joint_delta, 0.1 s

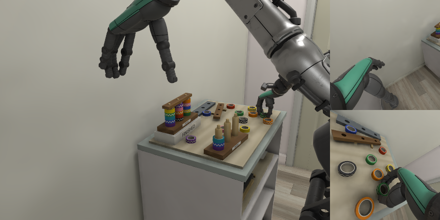R joints 44 94 -72 121 30 -54 94, 392 -443 28, 0 0 -100, 80 -60 0, 34, tips 15 20 124, 24 69 126, 6 70 125, -10 42 56, -22 42 51. L joints 13 87 34 108 89 -95 16, 405 436 422, 0 0 -100, -100 0 0, 96, tips 15 12 123, 21 -106 124, 4 -106 125, -13 -107 122, -28 -104 102. Torso joints 276. Base. Camera 105 811 532, 53 -77 -36, -83 -55 -5

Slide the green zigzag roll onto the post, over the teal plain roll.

R499502502502497501498485t502521495i499490498m500489497r499500501l500500500 B500500500
